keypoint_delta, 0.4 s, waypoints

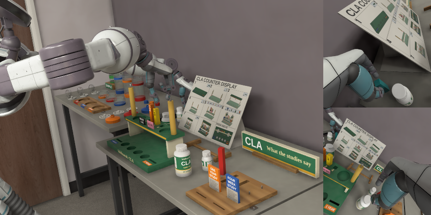R -41 412 1489, 0 100 0, 86 0 52, 15, tips 21 33 153, 23 83 154, 9 54 92. L 97 663 2159, 0 100 0, -92 0 39, 17, tips 21 -31 153, 23 -84 154, 8 -54 93. Base. Camera 744, -3 29 96, 99 10 0

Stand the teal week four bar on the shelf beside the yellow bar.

R499500501497499497504499502t500500500i500500500m500500500 L500510500496500502504500498t500500499i500500500m500500500 B500500500
